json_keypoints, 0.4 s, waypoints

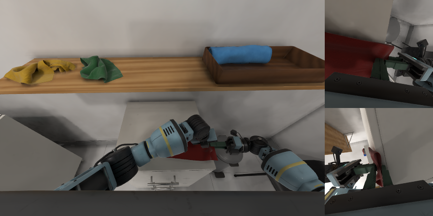R 419 -263 755, 8 97 -21, 1 -21 -98, 17. L 422 -231 767, 3 -45 -89, -5 -89 45, 0. Base. Head 0 49. Camera 186 0 1323, 66 0 -75, 0 -100 0
{"right": {"points": [409.2, -380.1, 780.2, 418.8, -259.2, 773.6, 419.1, -267.0, 737.1]}, "left": {"points": [417.9, -177.1, 874.1, 421.3, -240.0, 771.5, 422.3, -222.2, 762.6]}, "base": [0.0, 0.0, 0.000], "head": [0.002, 0.851]}

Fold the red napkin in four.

{"right": {"points": [409.1, -380.7, 779.9, 418.8, -260.7, 769.4, 418.9, -266.7, 741.1]}, "left": {"points": [417.9, -177.3, 872.3, 421.2, -242.1, 770.5, 422.4, -219.8, 759.4]}, "base": [-0.2, 0.0, 0.000], "head": [0.002, 0.849]}
